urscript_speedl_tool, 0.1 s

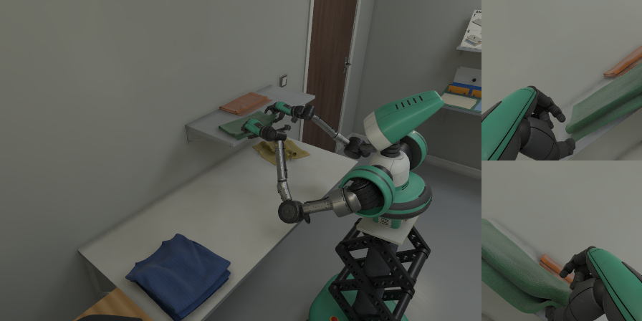R 143 777 1693, -60 70 39, -59 -71 38, 31, tips 15 15 125, 15 79 126, 6 44 74, -10 40 66, -21 39 60. L 18 761 1474, -46 72 51, 48 69 -54, 16, tips 15 -25 125, 15 -69 126, 6 -44 74, -10 -40 66, -21 -39 60. Base. Camera 1170, -1 53 85, 100 2 0

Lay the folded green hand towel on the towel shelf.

speedl(in_tool([0.000, 0.000, 0.000, 0.00, 0.00, 0.00]), a=5) # right
rq_move(172) # right
set_thumb([0.000, 0.000, 0.000]) # right
set_index([0.000, 0.000, 0.000]) # right
set_middle([0.000, 0.000, 0.000]) # right
set_ring([0.000, 0.000, 0.000]) # right
set_little([0.000, 0.000, 0.000]) # right
speedl(in_tool([0.000, 0.000, 0.000, 0.00, 0.00, 0.00]), a=5) # left
rq_move(213) # left
set_thumb([0.000, 0.000, 0.000]) # left
set_index([0.000, 0.000, 0.000]) # left
set_middle([0.000, 0.000, 0.000]) # left
set_ring([0.000, 0.000, 0.000]) # left
set_little([0.000, 0.000, 0.000]) # left
set_base([0.000, 0.000, 0.00])
